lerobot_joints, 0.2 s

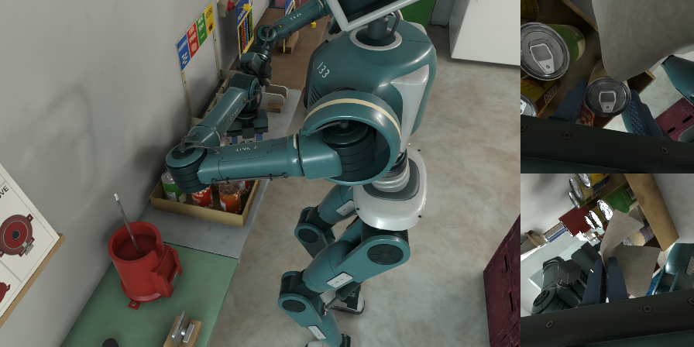R joints 60 78 -79 125 -44 39 -145, 351 -137 974, 7 89 -44, -37 -39 -84, 5. L joints 76 11 -92 110 -105 91 -148, 323 -30 882, 1 1 -100, -92 -39 -1, 54. Torso joints 394. Base. Camera 50 829 1692, 19 -68 -71, -97 -24 -3
{"right_j1.pos": 60.1, "right_j2.pos": 77.8, "right_j3.pos": -79.0, "right_j4.pos": 124.7, "right_j5.pos": -43.6, "right_j6.pos": 38.6, "right_j7.pos": -144.8, "right_grip.pos": 5, "left_j1.pos": 75.9, "left_j2.pos": 10.9, "left_j3.pos": -92.0, "left_j4.pos": 109.7, "left_j5.pos": -105.2, "left_j6.pos": 90.7, "left_j7.pos": -147.8, "left_grip.pos": 49, "t1.pos": 394.1, "forward.pos": 0.0, "left.pos": 0.0, "turn_left.pos": 0.0}

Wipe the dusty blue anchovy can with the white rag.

{"right_j1.pos": 60.0, "right_j2.pos": 77.8, "right_j3.pos": -78.9, "right_j4.pos": 124.7, "right_j5.pos": -43.5, "right_j6.pos": 38.5, "right_j7.pos": -144.9, "right_grip.pos": 6, "left_j1.pos": 75.9, "left_j2.pos": 10.9, "left_j3.pos": -92.0, "left_j4.pos": 109.7, "left_j5.pos": -105.2, "left_j6.pos": 90.7, "left_j7.pos": -147.8, "left_grip.pos": 38, "t1.pos": 394.1, "forward.pos": 0.0, "left.pos": 0.0, "turn_left.pos": 0.0}
